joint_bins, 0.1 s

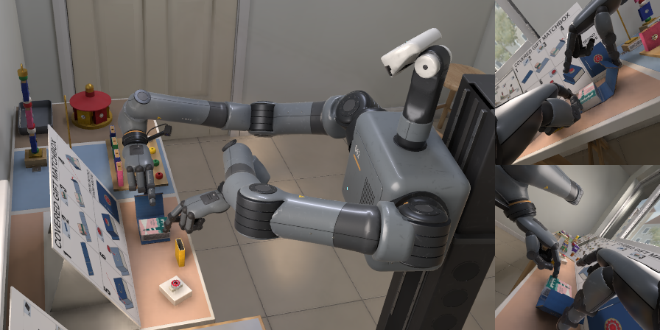R joints 45 45 -20 68 118 -92 -72, 597 -194 831, -10 46 -88, -5 88 47, 71, tips 17 -13 122, 29 105 124, 6 44 75, -13 40 67. L joints 93 8 -91 84 -139 98 -59, 501 -134 770, 32 8 -94, -88 -35 -33, 0, tips 35 -77 95, 28 -95 125, 6 -40 64, -13 -38 59. Torso joints 514. Base. Camera 530 977 1781, -12 -80 -58, -99 9 8

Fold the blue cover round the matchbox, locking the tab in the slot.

127 128 128 130 128 129 129 189 128 128 128 128 128 128 128 128 128 128 128 128 124 123 131 116 131 129 129 0 128 128 128 128 126 128 128 128 128 128 128 128 128 128 128 128
